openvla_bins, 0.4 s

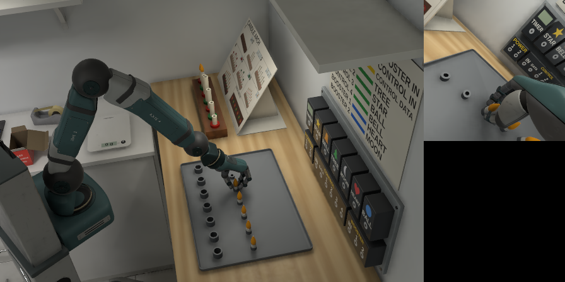R 78 140 1543, 7 77 64, 99 -15 7, 12, tips 15 32 124, 24 58 126, 6 60 125. Base. Camera 1131, -7 -77 -64

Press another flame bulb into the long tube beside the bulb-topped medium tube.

125 103 126 128 122 123 25 128 128 128 128 128 128 128 128 128 128 128 128
